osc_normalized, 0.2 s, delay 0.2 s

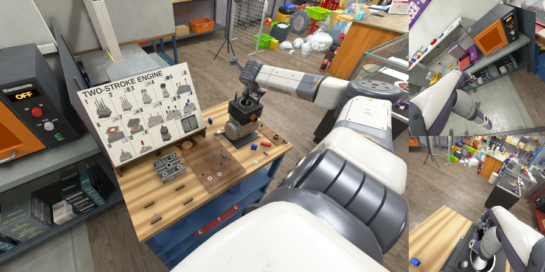R 474 -684 198, 30 -3 -95, -6 -100 1, 1, tips 20 34 106, 20 55 99, 7 44 63, -10 43 56, -22 42 51. L 390 470 515, 0 0 -100, -100 0 0, 96, tips 15 12 123, 21 -106 124, 4 -106 125, -13 -107 122, -28 -104 102. Base. Head -44 47. Camera 102 -52 687, 49 -48 -73, -70 -72 0

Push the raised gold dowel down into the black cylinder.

[0.000, 0.000, -0.032, 0.000, 0.000, 0.000, 1.00, 0.000, 0.000, 0.000, 0.000, 0.000, 0.000, 0.000, 0.000, 0.000, 0.000, 0.000, 0.000, 0.000, 0.000, 0.000, -0.009, 0.012, -0.003, -0.002, -0.004, 0.000, -1.00, 0.000, 0.000, 0.000, 0.000, 0.000, 0.000, 0.000, 0.000, 0.000, 0.000, 0.000, 0.000, 0.000, 0.000, 0.000, 0.000, 0.000, 0.000, 0.000, 0.000]
